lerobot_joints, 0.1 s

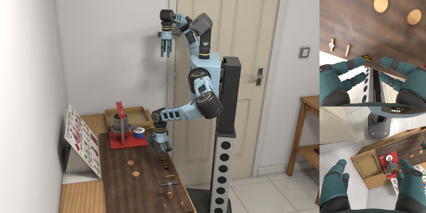R joints 151 43 -99 113 -35 103 163, 280 -130 526, 0 0 -100, 0 100 0, 112, tips 19 -66 131, 19 66 131, -19 66 131, -19 -66 131. L joints 78 105 -112 139 -115 66 -8, 253 354 106, 0 -1 -100, 68 -74 1, 26, tips 19 21 109, 19 -21 109, -19 -21 109, -19 21 109. Torso joints 775. Base. Camera 87 1698 967, 11 -91 -40, -99 -13 1
{"right_j1.pos": 151.5, "right_j2.pos": 43.4, "right_j3.pos": -98.7, "right_j4.pos": 112.9, "right_j5.pos": -35.3, "right_j6.pos": 103.5, "right_j7.pos": 162.9, "right_grip.pos": 100, "right_thumb_x.pos": 18.6, "right_thumb_y.pos": -65.8, "right_thumb_z.pos": 131.2, "right_index_x.pos": 18.6, "right_index_y.pos": 65.7, "right_index_z.pos": 131.2, "right_middle_x.pos": -18.6, "right_middle_y.pos": 65.7, "right_middle_z.pos": 131.2, "right_ring_x.pos": -18.6, "right_ring_y.pos": -65.7, "right_ring_z.pos": 131.2, "left_j1.pos": 77.6, "left_j2.pos": 104.7, "left_j3.pos": -112.2, "left_j4.pos": 139.1, "left_j5.pos": -114.9, "left_j6.pos": 65.6, "left_j7.pos": -8.3, "left_grip.pos": 23, "left_thumb_x.pos": 18.6, "left_thumb_y.pos": 21.0, "left_thumb_z.pos": 109.0, "left_index_x.pos": 18.6, "left_index_y.pos": -21.1, "left_index_z.pos": 108.9, "left_middle_x.pos": -18.6, "left_middle_y.pos": -21.1, "left_middle_z.pos": 109.0, "left_ring_x.pos": -18.6, "left_ring_y.pos": 20.6, "left_ring_z.pos": 108.9, "t1.pos": 775.2, "forward.pos": 0.0, "left.pos": 0.0, "turn_left.pos": 0.0}

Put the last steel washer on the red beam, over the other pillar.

{"right_j1.pos": 151.4, "right_j2.pos": 43.3, "right_j3.pos": -98.9, "right_j4.pos": 113.0, "right_j5.pos": -35.4, "right_j6.pos": 103.4, "right_j7.pos": 162.8, "right_grip.pos": 100, "right_thumb_x.pos": 18.6, "right_thumb_y.pos": -65.8, "right_thumb_z.pos": 131.2, "right_index_x.pos": 18.6, "right_index_y.pos": 65.7, "right_index_z.pos": 131.2, "right_middle_x.pos": -18.6, "right_middle_y.pos": 65.7, "right_middle_z.pos": 131.2, "right_ring_x.pos": -18.6, "right_ring_y.pos": -65.7, "right_ring_z.pos": 131.2, "left_j1.pos": 72.3, "left_j2.pos": 114.1, "left_j3.pos": -117.0, "left_j4.pos": 134.8, "left_j5.pos": -118.1, "left_j6.pos": 55.4, "left_j7.pos": -29.4, "left_grip.pos": 23, "left_thumb_x.pos": 18.6, "left_thumb_y.pos": 21.0, "left_thumb_z.pos": 108.9, "left_index_x.pos": 18.6, "left_index_y.pos": -21.7, "left_index_z.pos": 108.6, "left_middle_x.pos": -18.6, "left_middle_y.pos": -20.7, "left_middle_z.pos": 109.4, "left_ring_x.pos": -18.6, "left_ring_y.pos": 20.5, "left_ring_z.pos": 108.7, "t1.pos": 775.6, "forward.pos": 0.0, "left.pos": 0.0, "turn_left.pos": 0.0}
